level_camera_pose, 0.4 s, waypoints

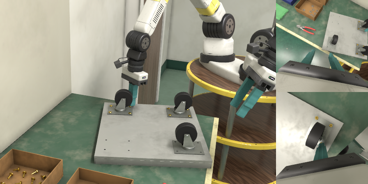R 8 604 1275, -4 100 -3, -65 -1 76, 0. L 323 427 904, -41 91 -1, -2 0 100, 56. Camera 655, 2 40 92, 100 -6 0
R502651569496600497435499576000 L581607476459591499498500600056

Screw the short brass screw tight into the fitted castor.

R501651569499600495403500522000
